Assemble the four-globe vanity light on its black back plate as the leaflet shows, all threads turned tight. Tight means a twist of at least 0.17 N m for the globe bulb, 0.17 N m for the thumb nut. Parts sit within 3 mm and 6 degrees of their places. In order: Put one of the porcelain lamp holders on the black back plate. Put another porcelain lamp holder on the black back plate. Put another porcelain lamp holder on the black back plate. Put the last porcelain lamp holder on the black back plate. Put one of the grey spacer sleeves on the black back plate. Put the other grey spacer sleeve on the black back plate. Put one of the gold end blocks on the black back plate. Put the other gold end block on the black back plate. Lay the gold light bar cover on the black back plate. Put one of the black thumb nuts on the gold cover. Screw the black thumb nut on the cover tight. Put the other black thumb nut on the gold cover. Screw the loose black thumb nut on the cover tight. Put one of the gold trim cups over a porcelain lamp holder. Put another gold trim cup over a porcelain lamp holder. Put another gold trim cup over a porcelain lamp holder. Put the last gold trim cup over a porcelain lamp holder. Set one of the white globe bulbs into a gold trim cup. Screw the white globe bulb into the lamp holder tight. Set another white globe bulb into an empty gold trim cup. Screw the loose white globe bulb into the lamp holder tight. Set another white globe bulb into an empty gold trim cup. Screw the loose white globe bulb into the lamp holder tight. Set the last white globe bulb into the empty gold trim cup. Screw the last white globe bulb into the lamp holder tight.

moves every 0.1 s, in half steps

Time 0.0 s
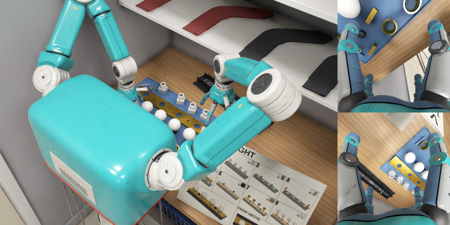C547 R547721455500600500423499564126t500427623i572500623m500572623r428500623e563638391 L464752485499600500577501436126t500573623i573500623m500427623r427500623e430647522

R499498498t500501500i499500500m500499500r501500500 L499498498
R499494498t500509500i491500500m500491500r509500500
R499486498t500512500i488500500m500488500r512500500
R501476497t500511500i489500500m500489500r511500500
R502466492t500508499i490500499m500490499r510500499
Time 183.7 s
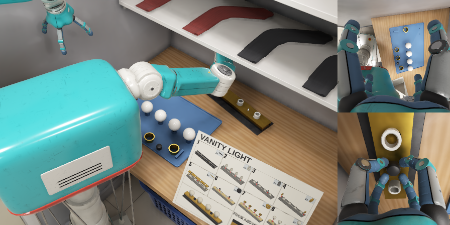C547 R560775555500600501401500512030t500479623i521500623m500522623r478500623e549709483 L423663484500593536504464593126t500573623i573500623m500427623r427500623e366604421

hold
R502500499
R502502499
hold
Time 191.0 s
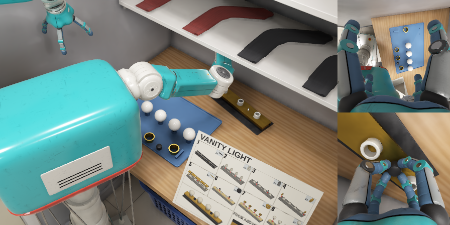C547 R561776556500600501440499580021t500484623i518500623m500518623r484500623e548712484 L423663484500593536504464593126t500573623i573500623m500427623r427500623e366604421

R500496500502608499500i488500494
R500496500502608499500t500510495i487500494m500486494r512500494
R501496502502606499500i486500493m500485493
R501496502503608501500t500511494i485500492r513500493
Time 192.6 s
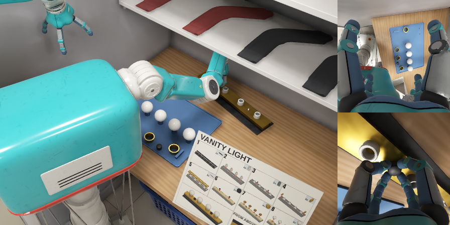C547 R561775557500600501551501414019t500485623i517500623m500517623r485500623e537725487 L422663484500593536504464593126t500573623i573500623m500427623r427500623e366604421

R503498496501608497500e484514504
R503498496499600498500
R502498495500564500500
hold
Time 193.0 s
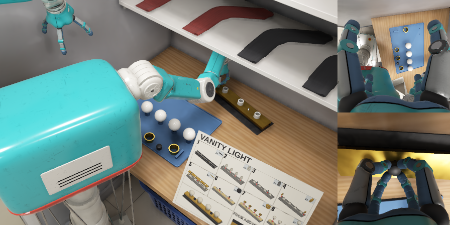C547 R561775557500600502495502400019t500485623i517500623m500517623r485500623e534728488 L422663484500593536504464593126t500573623i573500623m500427623r427500623e366604421

hold
R500498496
Rt500509496i488500494m501488494r511500495
R501494497498494501500t500503498i496500498m500496498r504500498
R500492500498484501500t500499500i501500500m500501500r499500500
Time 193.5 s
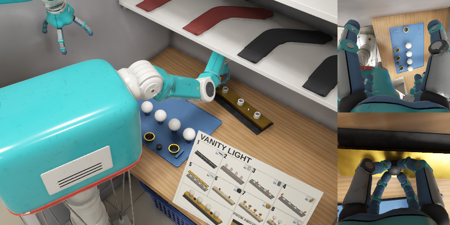C547 R561775557500600501497501400019t500485623i517500623m500517623r485500623e534727488 L422663484500593536504464593126t500573623i573500623m500427623r427500623e366604421

R502492499500450500500t500498500i502500500m500502500r498500500
R501494497500416500500t500496500i504500500m500504500r496500500
R501496497500400500500t500495500i505500500m500505500r495500500
R502498499498396501500t500495500i502500500m500503500
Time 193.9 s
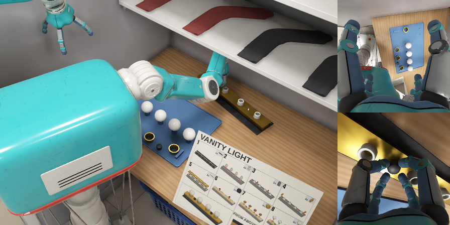C547 R561774557500600501556501417027t500480623i521500623m500521623r481500623e537725487 L423663484500593536504464593126t500573623i573500623m500427623r427500623e366604421

R502498499498396501500t500497500i501500500r497500500
R499498498500398500500
R499498498500398500500
R501498497498398501500
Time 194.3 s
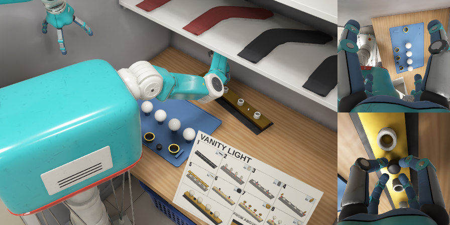C547 R561774556501600501598500480030t500478623i521500623m500522623r479500623e541722485 L423663484500593536504464593126t500573623i573500623m500427623r427500623e366604421

R502496499498398501500e519478497
R502498499498396501500
R500498500500398500500
R500498500500398500500
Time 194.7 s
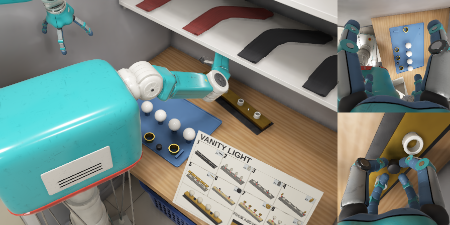C547 R561774556501600501584499554030t500478623i521500623m500522623r479500623e544718484 L423663484500593536504464593126t500573623i573500623m500427623r427500623e366604421

R500496500498398501500
R502498499498402501500
R502504499500428500500
R499508498500454500500
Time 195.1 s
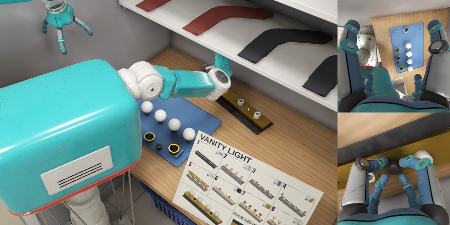C547 R561775556501600501537499593030t500478623i521500623m500522623r479500623e546715484 L423663484500593536504464593126t500573623i573500623m500427623r427500623e366604421

R500504500500478500500
R500500500
hold
hold
R500498500500504500500t500504500i497500500m500496500r504500500
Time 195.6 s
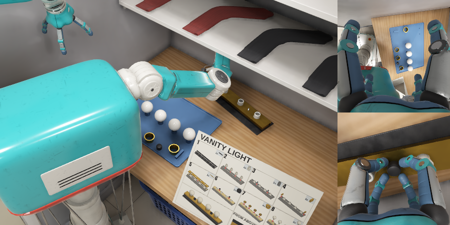C547 R561776556500600502531498595030t500478623i521500623m500522623r479500623e546715484 L423663484500593536504464593126t500573623i573500623m500427623r427500623e366604421

R499498498500510500500t500505500i496500501m500495500
R499498498500522500500t500505500m500495500r505500500
R502498499500536500500t500505500i496500500m500495500r505500500
R500500500501566502500t500501500i498500500m500498500r501500500
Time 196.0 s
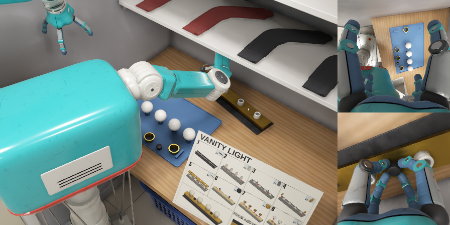C547 R561776556501600501546499589022t500483624i519500624m500518624r482500623e545716484 L422663484500593536504464593126t500573623i573500623m500427623r427500623e366604421

R500500500501592502500t500510495i485500493m500486493r513500494
R500500500500602500500t500518489i474500484m500474484r525500485
R500498500502602499500t500521487i471500480m500471480r529500480
R502496499502592499500
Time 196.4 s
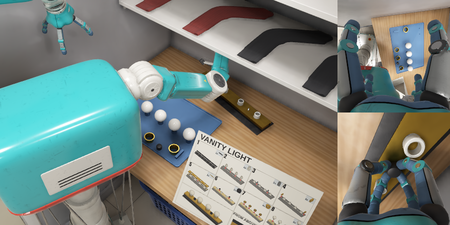C547 R561777556500600501593500536017t500485622i516500622m500516623r485500622e543719485 L423663484500593536504464593126t500573623i573500623m500427623r427500623e366604421

R502494499502576499500i472500481m500472481
R502494499500558500500t500520487m500472480
R502494499500542500500t500522486i470500478m500470478r530500478
R502494499500524500500
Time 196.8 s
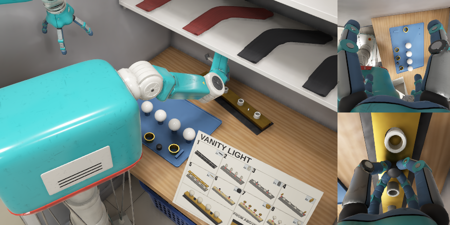C547 R561777556499600501600501491017t500485622i515500622m500515622r485500622e541721485 L423663484500593536504464593126t500573623i573500623m500427623r427500623e366604421

hold
hold
R501494497501512497500
R501494497501524497500
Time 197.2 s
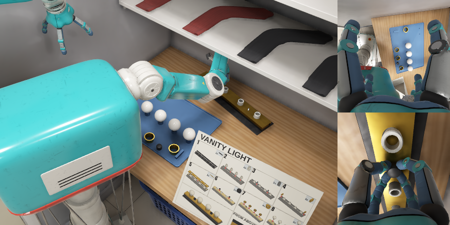C547 R561777556500600501599500483017t500485622i515500622m500515622r485500622e541722485 L423663484500593536504464593126t500573623i573500623m500427623r427500623e366604421

R502494499500528500500
R502494499500530500500
R501494497500530500500
R501494497500530500500
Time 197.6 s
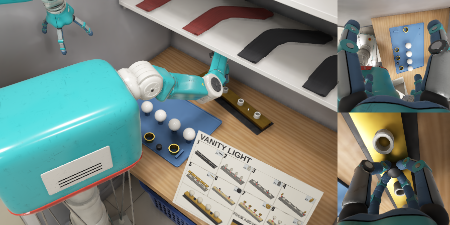C547 R561777556500600501592501462017t500485622i515500622m500515622r485500622e540723486 L422663484500593536504464593126t500573623i573500623m500427623r427500623e366604421

R501494497502530499500
R501494497502530499500
R501494497500530500500e501498502
R501494497499528498500
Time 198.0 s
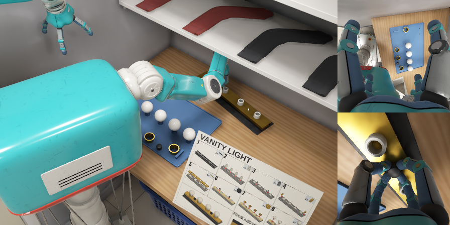C547 R561777557500600502581501441017t500485622i515500622m500515622r485500622e539724486 L423663484500593536504464593126t500573623i573500623m500427623r427500623e366604421

R501494497499518498500
hold
hold
R501494497500512500500
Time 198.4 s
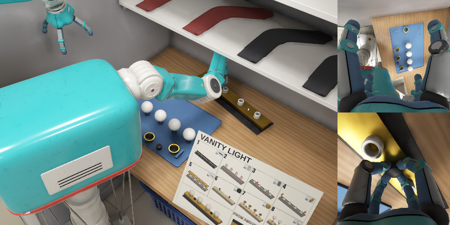C547 R561777557500600501576501435017t500485622i515500622m500515622r485500622e539724486 L423663484500593536504464593126t500573623i573500623m500427623r427500623e366604421

R501494497500524500500
R501494497500530500500
R501494497500530500500
R501494497500530500500
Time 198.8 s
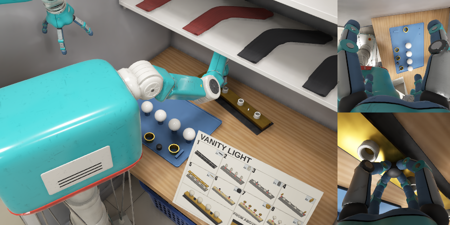C547 R561777557500600501561501421017t500485622i515500622m500515622r485500622e538725486 L423663484500593536504464593126t500573623i573500623m500427623r427500623e366604421

R501494497500530500500
R501494497499530498500
R501496497499532498500
R500496496502532499500
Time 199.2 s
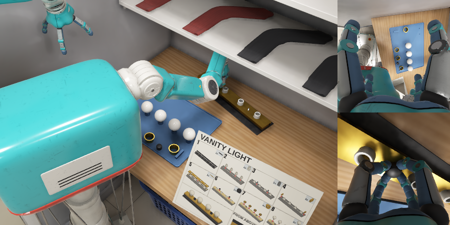C547 R561777557500600501541501409017t500485622i515500622m500515622r485500622e537726487 L423663484500593536504464593126t500573623i573500623m500427623r427500623e366604421

R500494496502528499500
R501496497500516500500
hold
R499494498
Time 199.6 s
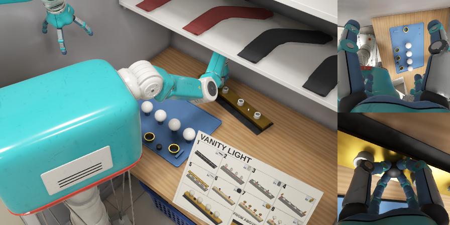C547 R562777556500600502529501404017t500485622i515500622m500515622r485500622e536726487 L423663484500593536504464593126t500573623i573500623m500427623r427500623e366604421

hold
R499494498500504500500
R499496498500514500500
R499496498500526500500
R499496498500530500500
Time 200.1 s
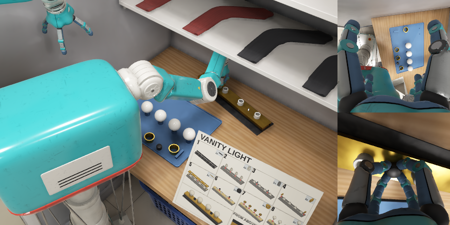C547 R562777556500600502519502402017t500485622i515500622m500515622r485500622e535727487 L423663484500593536504464593126t500573623i573500623m500427623r427500623e366604421

R499496498500530500500
R499496498500532500500
R499496498500530500500
R499496498500518500500
